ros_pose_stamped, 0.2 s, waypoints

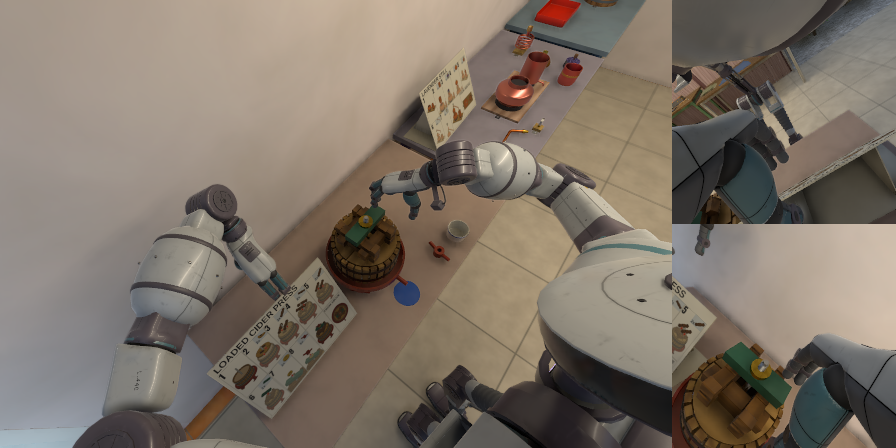R 565 -166 350, 1 -1 -100, 92 38 0, 94, tips 21 3 153, 30 117 155, 5 118 154. L 620 252 352, -1 0 -100, 98 18 -1, 61, tips 22 -17 153, 30 -99 155, 6 -99 155. Base. Camera 244 264 1104, 44 -30 -85, -64 -77 -6
right_pose: {position: {x: 0.5649, y: -0.1660, z: 0.3501}, orientation: {x: 0.555, y: 0.832, z: -0.002, w: 0.007}}
right_gripper: {position: 0.0941}
right_thumb: {thumb_x: 0.0215, thumb_y: 0.0031, thumb_z: 0.1533}
right_index: {index_x: 0.0296, index_y: 0.1172, index_z: 0.1548}
right_middle: {middle_x: 0.0054, middle_y: 0.1181, middle_z: 0.1543}
left_pose: {position: {x: 0.6204, y: 0.2520, z: 0.3521}, orientation: {x: -0.642, y: -0.766, z: 0.002, w: 0.004}}
left_gripper: {position: 0.0612}
left_thumb: {thumb_x: 0.0217, thumb_y: -0.0171, thumb_z: 0.1534}
left_index: {index_x: 0.0304, index_y: -0.0986, index_z: 0.1546}
left_middle: {middle_x: 0.0059, middle_y: -0.0987, middle_z: 0.1547}
base: {forward: 0.0000, left: 0.0000, turn_left: 0.000}

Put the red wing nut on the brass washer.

right_pose: {position: {x: 0.5385, y: -0.2043, z: 0.3320}, orientation: {x: 0.523, y: 0.852, z: -0.006, w: 0.005}}
right_gripper: {position: 0.0755}
right_thumb: {thumb_x: 0.0215, thumb_y: 0.0141, thumb_z: 0.1532}
right_index: {index_x: 0.0296, index_y: 0.1073, index_z: 0.1548}
right_middle: {middle_x: 0.0054, middle_y: 0.1071, middle_z: 0.1543}
left_pose: {position: {x: 0.6201, y: 0.2517, z: 0.3524}, orientation: {x: -0.642, y: -0.766, z: 0.002, w: 0.004}}
left_gripper: {position: 0.0615}
left_thumb: {thumb_x: 0.0218, thumb_y: -0.0173, thumb_z: 0.1534}
left_index: {index_x: 0.0303, index_y: -0.0990, index_z: 0.1544}
left_middle: {middle_x: 0.0060, middle_y: -0.0988, middle_z: 0.1546}
base: {forward: 0.0001, left: 0.0000, turn_left: 0.000}
